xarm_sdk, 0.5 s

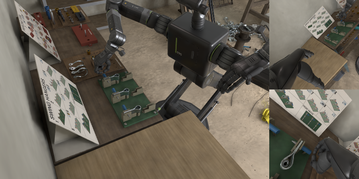R 492 -269 41, 0 0 -100, 97 -26 0, 0, tips 18 38 106, 19 57 108, 6 43 74, -10 40 66, -21 39 60. L 326 366 311, 0 0 -100, -87 49 0, 96, tips 15 12 123, 21 -106 124, 4 -106 125, -13 -107 122, -28 -104 102. Base. Camera 999 546 861, -48 -52 -71, -75 67 2
right.set_servo_cartesian([491.8, -269.3, 40.7, 179.8, 0.0, 75.0])
right.set_gripper_position(0)
right.move_thumb(17.5, 37.9, 106.2)
right.move_index(18.7, 56.6, 107.9)
right.move_middle(6.4, 43.1, 74.5)
right.move_ring(-9.8, 40.2, 66.0)
right.move_little(-21.2, 38.9, 59.6)
left.set_servo_cartesian([326.0, 366.1, 311.2, 179.8, 0.0, -119.3])
left.set_gripper_position(850)
left.move_thumb(15.1, 12.0, 123.1)
left.move_index(21.1, -105.7, 124.2)
left.move_middle(4.0, -106.2, 125.3)
left.move_ring(-12.5, -106.9, 121.5)
left.move_little(-28.1, -104.4, 102.2)
base.move(0.0, 0.0, 0.0)

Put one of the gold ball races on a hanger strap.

right.set_servo_cartesian([491.6, -269.1, 40.5, 179.8, 0.1, 75.1])
right.set_gripper_position(698)
right.move_thumb(16.6, -7.9, 124.2)
right.move_index(20.6, 101.1, 125.8)
right.move_middle(4.9, 91.7, 124.5)
right.move_ring(-10.2, 40.1, 66.6)
right.move_little(-20.6, 39.0, 59.3)
left.set_servo_cartesian([326.0, 366.2, 311.2, 179.8, 0.0, -119.3])
